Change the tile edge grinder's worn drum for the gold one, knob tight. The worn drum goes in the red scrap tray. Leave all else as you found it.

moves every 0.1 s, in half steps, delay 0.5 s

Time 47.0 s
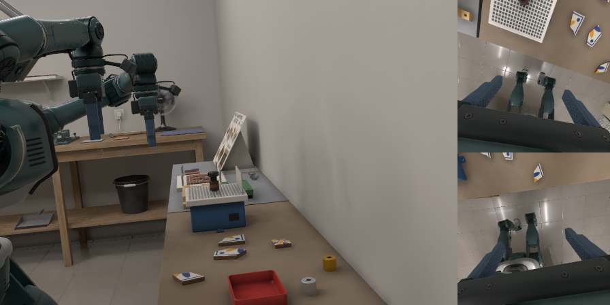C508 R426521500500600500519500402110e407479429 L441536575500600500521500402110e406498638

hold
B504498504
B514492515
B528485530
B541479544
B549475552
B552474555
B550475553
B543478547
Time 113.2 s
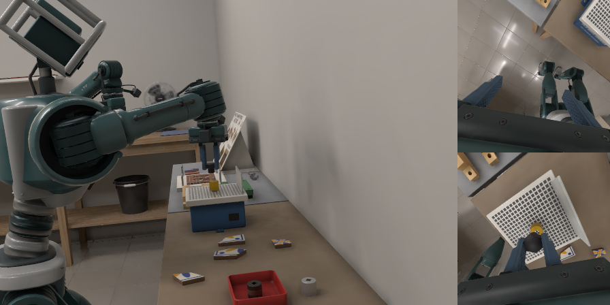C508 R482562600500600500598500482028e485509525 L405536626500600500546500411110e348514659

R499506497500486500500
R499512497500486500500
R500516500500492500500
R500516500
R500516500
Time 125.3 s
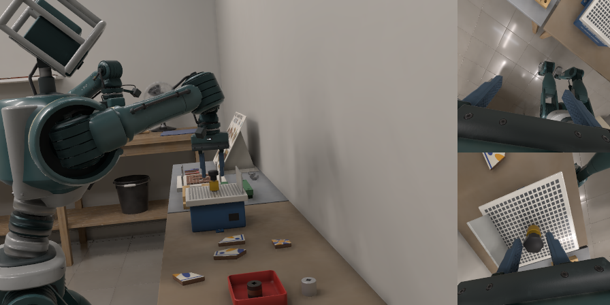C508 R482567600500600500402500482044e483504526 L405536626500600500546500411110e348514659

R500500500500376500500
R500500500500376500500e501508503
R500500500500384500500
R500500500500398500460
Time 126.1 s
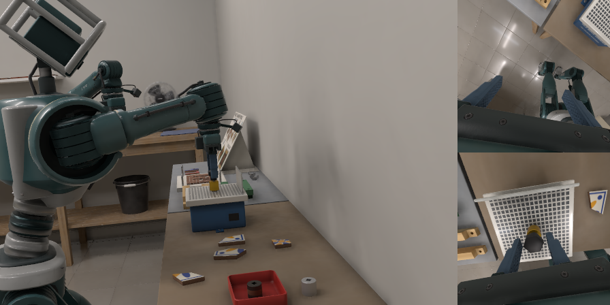C508 R482567600500600500537500407044e485509525 L405536626500600500546500411110e348514659

hold
R500500500500544500500
R500500500500590500500
R500500500500614500500
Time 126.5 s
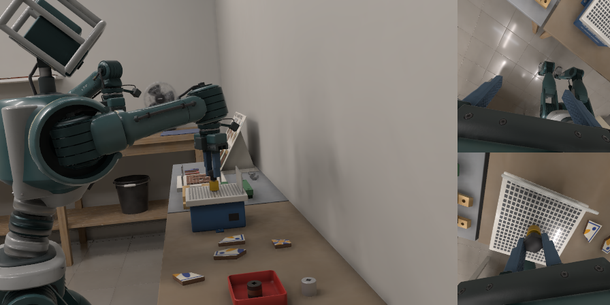C508 R482567600500600500562500421028e485510525 L405536626500600500546500411110e348514659

R500500500500620500500e496482501
R500500500499622502500
R500500500499624502500
R500500500499624502500
R500500500499624502500
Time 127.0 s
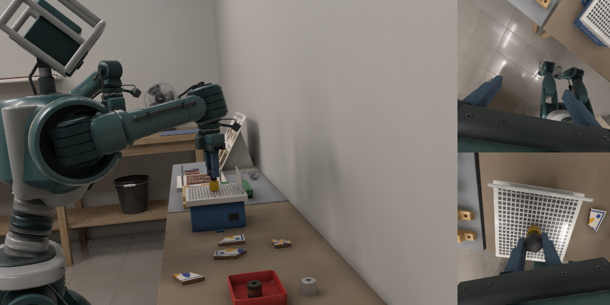C508 R482567600500600500525500403028e485509525 L405536626500600500546500411110e348514659

R501500498499624502500
R501500498499624502500
R500500500499624502500
R500500500499624502500e492484504
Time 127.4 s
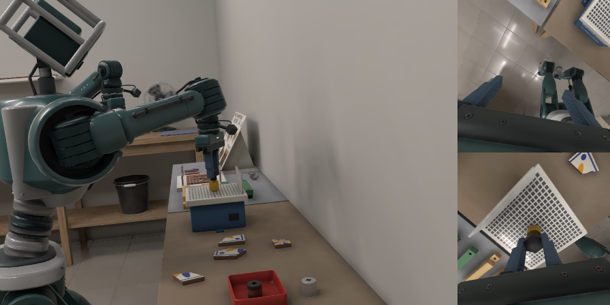C508 R482567600501600500441501419028e484506525 L405536626500600500546500411110e348514659

R500500500499624502500
R500500500501624503500
R500500500501624503500
R498500499501624503500
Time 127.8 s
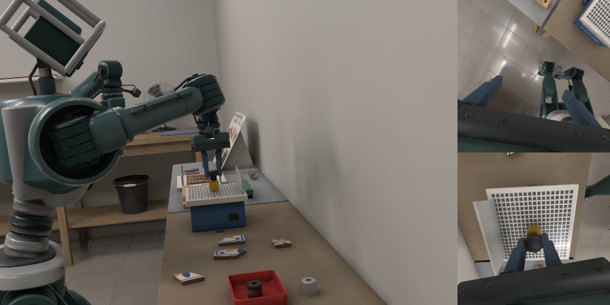C508 R482567600501600500400501495028e483504526 L405536626500600500546500411110e348514659

R498500499502624501500e491478503
R500500500502624501500
R500500500502622501500
R500500500502622501500
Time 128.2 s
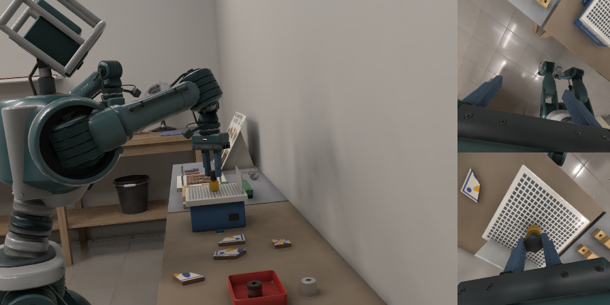C508 R483567600501600499434501575028e482500526 L405536626500600500546500411110e348514659

R500500500500624500500
R500500500500622500500
R500500500500608500500
R500500500500590500500e484480505
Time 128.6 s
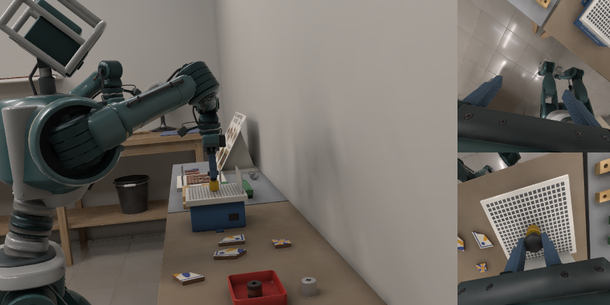C508 R483567600501600499517500599028e479496527 L405536626500600500546500411110e348514659

R500500500500560500500
R500500500500532500516
R500500500500514500500
hold
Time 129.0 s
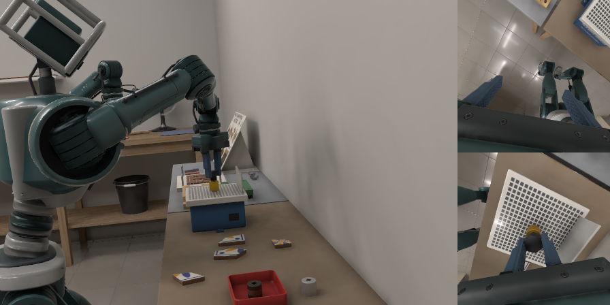C508 R483567600500600500586500551028e477492528 L405536626500600500546500411110e348514659

hold
R500500500500492500500
R500500500500458500500
R500500500500418500500
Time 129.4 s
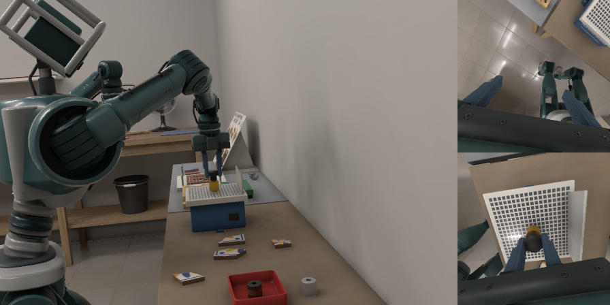C508 R482567600500600500599500515036e475490529 L405536626500600500546500411110e348514659

R502500501500392500500
R500500500500380500500
R500500500502376501500
R500500500502376501500
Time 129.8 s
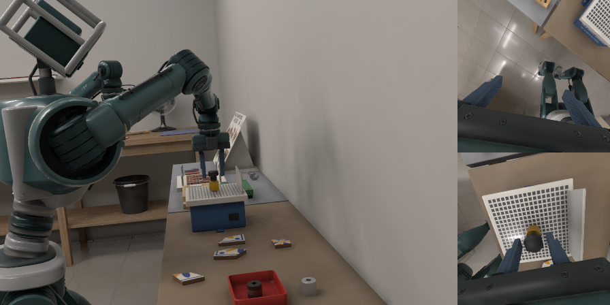C508 R482567600500600500598500519044e475491529 L405536626500600500546500411110e348514659

R500500500500376500500
R500500500501376498500
R500500500501376498500
R500500500500376500500
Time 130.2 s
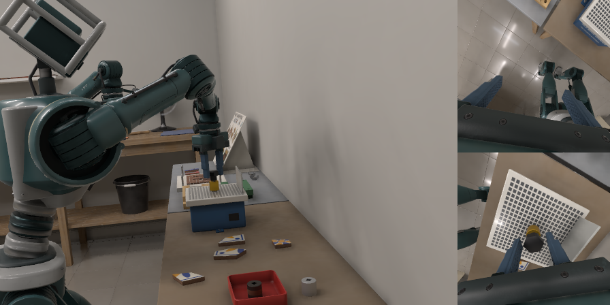C508 R482567600500600500556500583044e479495527 L405536626500600500546500411110e348514659

R499502502500376500500
R500502500500376500500e505510497
R500500500500376500500
R500500500500376500500
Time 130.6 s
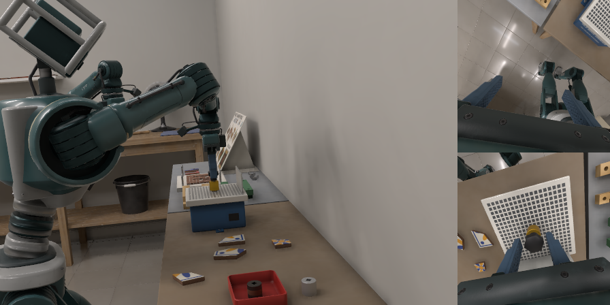C508 R483567600501600500470500596044e481499526 L405536626500600500546500411110e348514659

R500500500502376501500
R500500500502376501500
R500500500500376500500
R498500499500376500500
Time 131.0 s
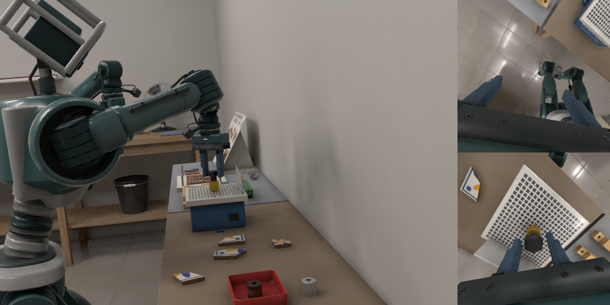C508 R482567600501600500407501536044e483502526 L405536626500600500546500411110e348514659

R498500499500376500500
R500500500501376498500
R500500500501374498500
R500502500500376500500
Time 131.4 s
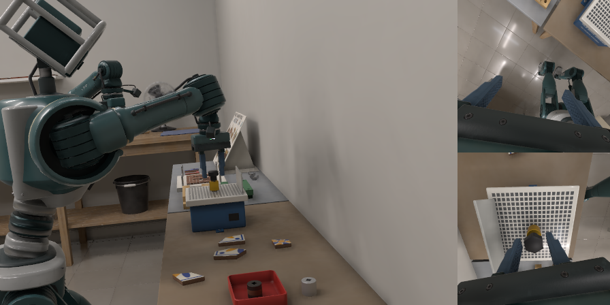C508 R482567600500600500413500450044e484506525 L405536626500600500546500411110e348514659

R500500500500384500500
R500500500500398500460
R500500500500438500460
R500500500500476500460
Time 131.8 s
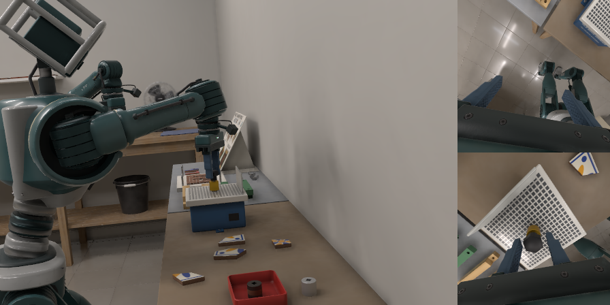C508 R482567600501600500485500401044e485509525 L405536626500600500546500411110e348514659

hold
R500500500
hold
hold
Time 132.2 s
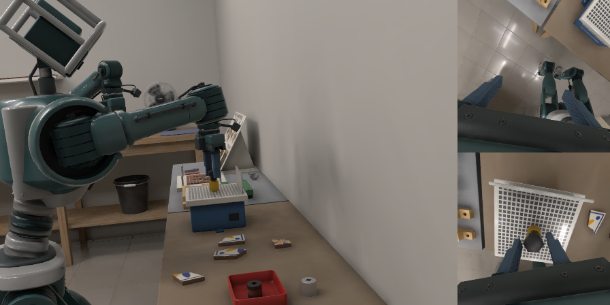C508 R482567600500600500559500419036e485511525 L405536626500600500546500411110e348514659

hold
R500500500500544500500e497488501
R500500500500590500500
R500500500500614500500
R500500500500620500500
R500500500499622502500
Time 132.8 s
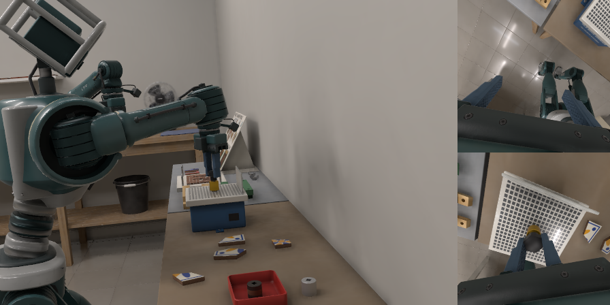C508 R482567600500600500562500422028e485511525 L405536626500600500546500411110e348514659

R500500500499624502500
R501500498499624502500
R501500498499624502500
R501500498499624502500e496484501
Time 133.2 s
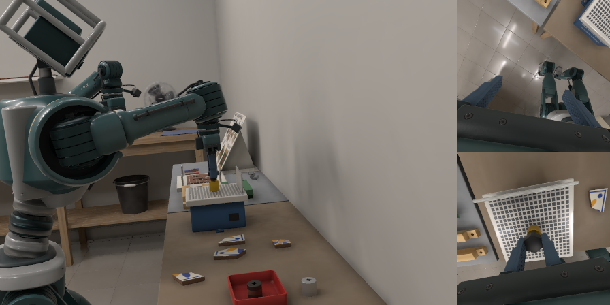C508 R482567600501600500494500400028e485508525 L405536626500600500546500411110e348514659

R501500498499624502500
R501500498499624502500
R499500497499622502500
R499500497499624502500
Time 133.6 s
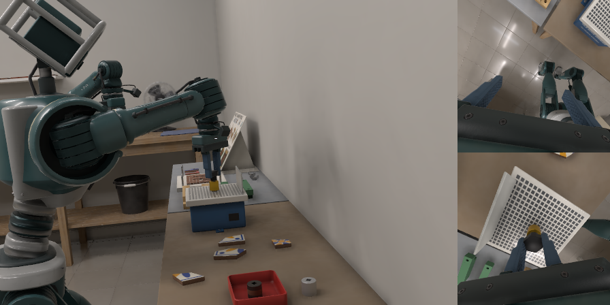C508 R482567600501600500419501442028e484506526 L405536626500600500546500411110e348514659

R499500497501624503500
R499500497501624503500e494480500
R498500499501622503500
R498500499502622501500
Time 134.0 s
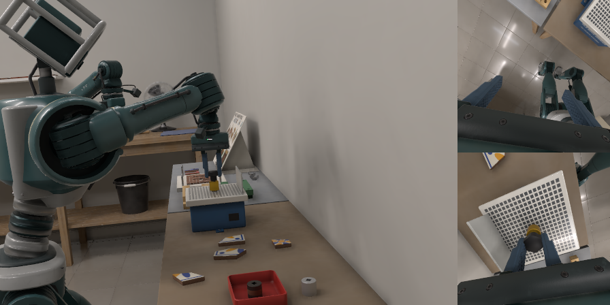C508 R483567600501600500404501527028e483503526 L405536626500600500546500411110e348514659

R498500499502624501500
R498500499502624501500
R498500499502624501500
R498500499500622500500
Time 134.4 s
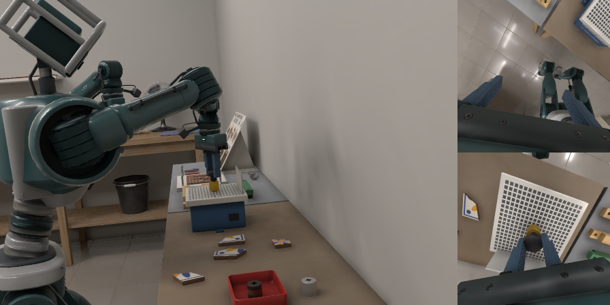C508 R483567600501600499460501592028e481499527 L405536626500600500546500411110e348514659

R497500501500620500500
R497500501500608500500e483478507
R499500502500590500500
R499500502500560500500
